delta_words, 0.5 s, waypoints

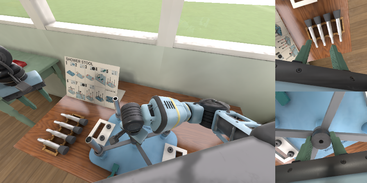R -14 524 179, 2 100 1, -77 1 64, 42. L -390 351 261, 1 100 -1, -74 0 -68, 45. Base. Camera 653, 0 74 67, 100 0 0

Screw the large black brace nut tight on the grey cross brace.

R down 1 near 3 cw 25 tipleft 1 close 9 L up 1 tipaway 0 B500500500
